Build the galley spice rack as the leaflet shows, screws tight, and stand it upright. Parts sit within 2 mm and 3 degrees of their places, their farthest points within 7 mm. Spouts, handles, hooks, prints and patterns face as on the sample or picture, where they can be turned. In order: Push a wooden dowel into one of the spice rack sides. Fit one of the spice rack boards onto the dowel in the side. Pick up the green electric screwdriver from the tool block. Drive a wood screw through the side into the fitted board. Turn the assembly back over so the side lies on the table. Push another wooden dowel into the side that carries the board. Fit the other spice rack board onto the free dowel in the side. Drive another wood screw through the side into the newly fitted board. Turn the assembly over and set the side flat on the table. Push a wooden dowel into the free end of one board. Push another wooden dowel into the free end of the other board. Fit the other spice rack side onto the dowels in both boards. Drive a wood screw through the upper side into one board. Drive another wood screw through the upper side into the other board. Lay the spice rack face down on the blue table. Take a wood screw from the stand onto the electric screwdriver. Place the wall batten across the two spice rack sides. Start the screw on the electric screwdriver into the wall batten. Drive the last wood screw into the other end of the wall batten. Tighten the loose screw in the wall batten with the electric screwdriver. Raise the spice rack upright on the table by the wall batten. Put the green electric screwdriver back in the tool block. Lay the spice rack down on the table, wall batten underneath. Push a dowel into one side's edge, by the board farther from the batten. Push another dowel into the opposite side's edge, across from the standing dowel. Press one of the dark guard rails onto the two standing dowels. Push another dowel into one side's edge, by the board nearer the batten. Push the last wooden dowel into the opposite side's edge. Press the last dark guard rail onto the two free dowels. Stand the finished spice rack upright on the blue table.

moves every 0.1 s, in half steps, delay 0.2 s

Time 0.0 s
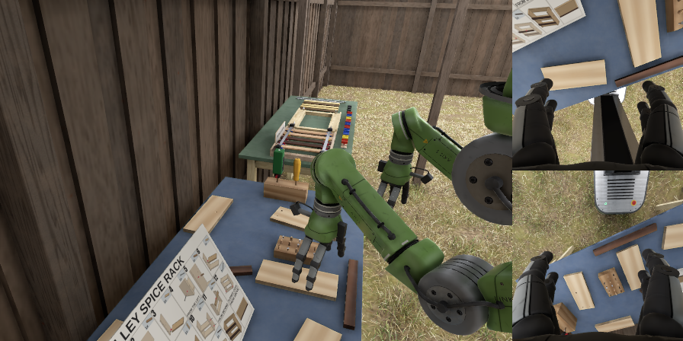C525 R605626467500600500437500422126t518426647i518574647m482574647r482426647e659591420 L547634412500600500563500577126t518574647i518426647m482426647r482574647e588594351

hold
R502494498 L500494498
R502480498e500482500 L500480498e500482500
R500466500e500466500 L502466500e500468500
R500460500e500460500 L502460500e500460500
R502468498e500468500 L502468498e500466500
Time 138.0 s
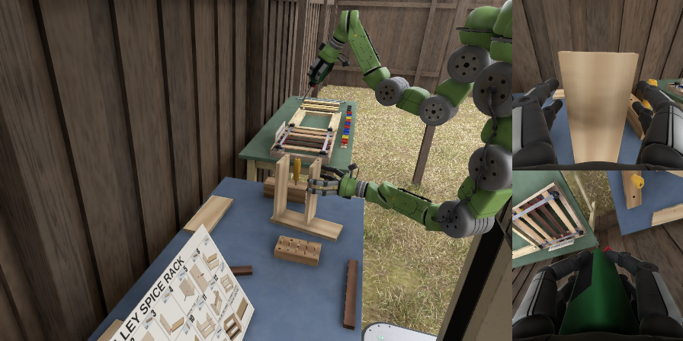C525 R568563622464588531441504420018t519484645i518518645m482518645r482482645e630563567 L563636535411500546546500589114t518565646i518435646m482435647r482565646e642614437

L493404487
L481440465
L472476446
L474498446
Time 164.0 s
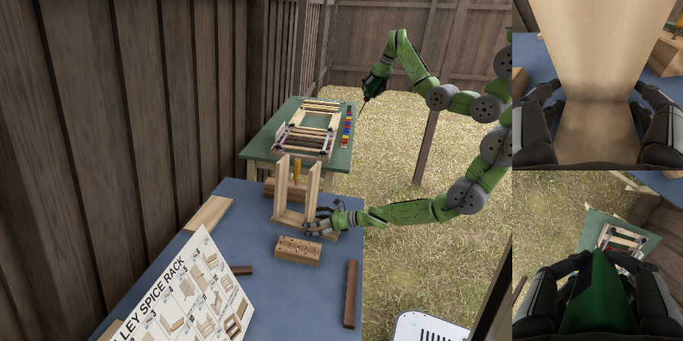C525 R636584650478594525403481487018t519484645i518518645m482518645r482482645e688572586 L564686535417537542545500589105t518561646i518439646m482439647r482562647e661614468

Lt500497500i500501500m500505500r500495500
Lt500496500m500505500r500499500
Lt500496500m500501500
Lt500493501i500514501m500513501r500487501
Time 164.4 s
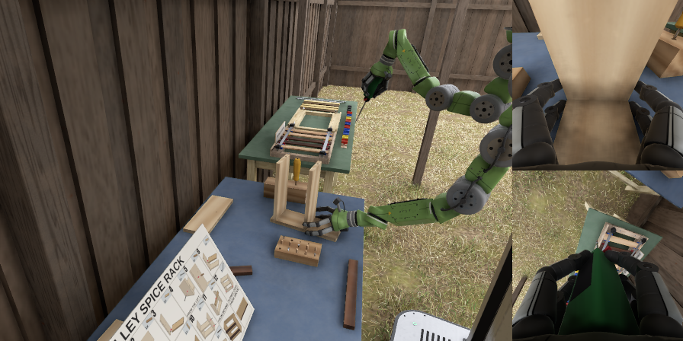C525 R636584650478594525403481487018t519484645i518518645m482518645r482482645e688572586 L564686535417537542545500589099t518558647i518444646m482444646r482557646e661614468

Lt500474500i500541496m500540496r500459496
Lt500457494i500564483m500563483r500437484
Lt500451490i500569477m500569477r500431477
hold
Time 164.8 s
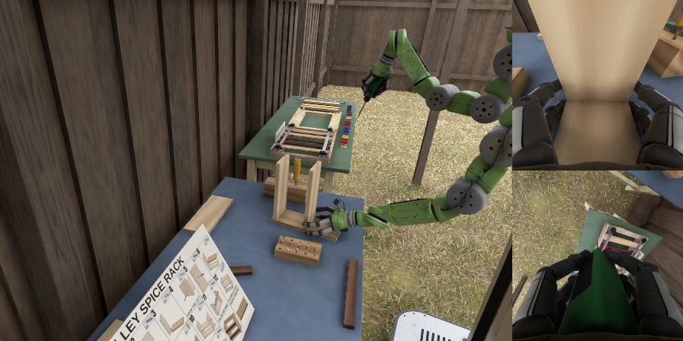C525 R636584650478594525403481487018t519484645i518518645m482518645r482482645e688572586 L564686535417537542545500589095t518556647i518445646m482445646r482556647e661614468

L502498498
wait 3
L502488498500500500500
L502478498498500500500
L502464498494502504500
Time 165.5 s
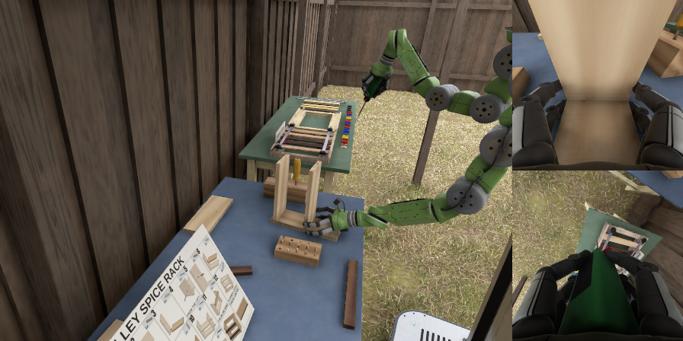C525 R636584650478594525403481487018t519484645i518518645m482518645r482482645e688572586 L564686535417537542545500589093t518555647i518446646m482446646r482555646e661614468

L502458498487504511500
L504456496477506520500
L506452496468508527500
L508454493462508529500
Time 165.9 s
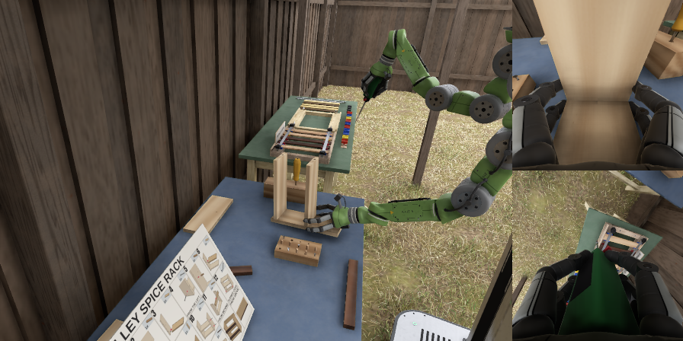C525 R636584650478594525403481487018t519484645i518518645m482518645r482482645e688572586 L564681535417537540546506589092t518555647i518446647m482446646r482555646e664614466

L508454493462508529500
L507456489462508529500
L509456489462508529500
L511456489462508529500
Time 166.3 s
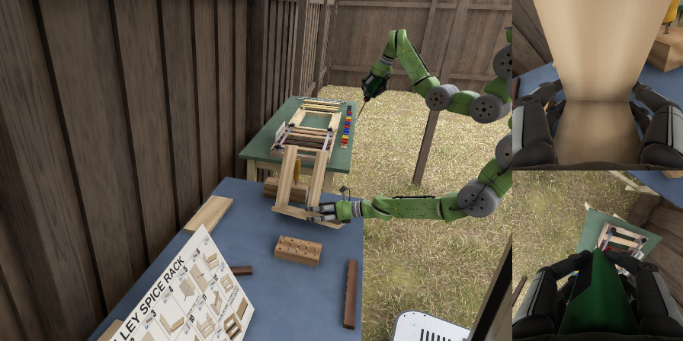C525 R636584650478594525403481487018t519484645i518518645m482518645r482482645e688572586 L565673534413533536547537580093t518555647i518446647m482446646r482555646e667614463

L511456489462508527500e513504485
L511456487462508527500e511504485
L511458487464506527500e511502487
L511456489464506527500e509500489
